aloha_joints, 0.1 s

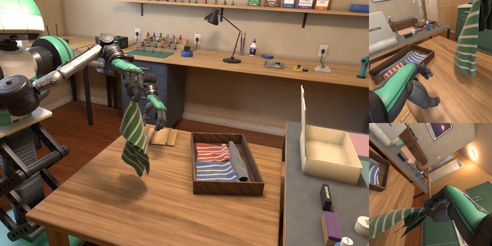R joints 97 2 -67 79 20 -109 51, 606 17 1101, 26 -39 -88, 95 -7 31, 0, tips 15 39 124, 24 52 126, 6 53 125, -10 43 55, -22 42 51. L joints 47 69 -41 105 88 -49 21, 539 236 895, -7 -47 -88, -98 19 -2, 59, tips 15 -10 124, 23 -85 125, 6 -85 125, -10 -40 66, -22 -39 59. Torso joints 214. Base. Camera 1109 -728 1425, -36 84 -42, 91 41 4
[0.822, 1.204, -0.709, 1.830, 1.529, -0.852, 0.374, 0.62, 0.015, -0.010, 0.124, 0.023, -0.085, 0.125, 0.006, -0.085, 0.125, -0.010, -0.040, 0.066, -0.022, -0.039, 0.059, 1.691, 0.027, -1.177, 1.377, 0.345, -1.908, 0.896, 0.00, 0.015, 0.039, 0.124, 0.024, 0.052, 0.126, 0.006, 0.053, 0.125, -0.010, 0.043, 0.055, -0.022, 0.042, 0.051, 0.214, 0.000, 0.000, 0.000]

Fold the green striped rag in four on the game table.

[0.767, 1.226, -0.706, 1.893, 1.481, -0.745, 0.562, 0.63, 0.015, -0.010, 0.124, 0.023, -0.084, 0.125, 0.006, -0.085, 0.125, -0.010, -0.040, 0.067, -0.022, -0.039, 0.060, 1.704, 0.008, -1.186, 1.308, 0.325, -1.921, 0.912, 0.00, 0.017, 0.056, 0.118, 0.021, 0.042, 0.122, 0.005, 0.048, 0.122, -0.010, 0.044, 0.055, -0.022, 0.041, 0.052, 0.214, 0.000, 0.000, 0.000]
